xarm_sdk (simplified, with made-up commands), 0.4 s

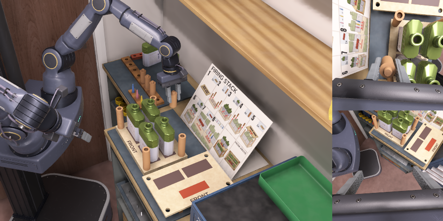R 349 -340 440, 10 53 -84, 98 -18 0, 110. L 581 117 237, 13 -16 -98, -78 -63 0, 29. Base. Camera 789 -1114 1300, -14 73 -67, 98 20 1
right.set_servo_cartesian([349.5, -339.9, 439.5, 179.7, -33.0, 79.6])
right.set_gripper_position(850)
left.set_servo_cartesian([581.4, 116.7, 237.0, -179.9, -11.8, -51.1])
left.set_gripper_position(228)
base.move(0.0, 0.0, 0.0)

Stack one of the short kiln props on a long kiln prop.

right.set_servo_cartesian([349.3, -340.2, 439.5, 179.7, -33.0, 79.4])
left.set_servo_cartesian([627.3, 29.1, 244.9, -180.2, -12.1, -50.5])
left.set_gripper_position(191)
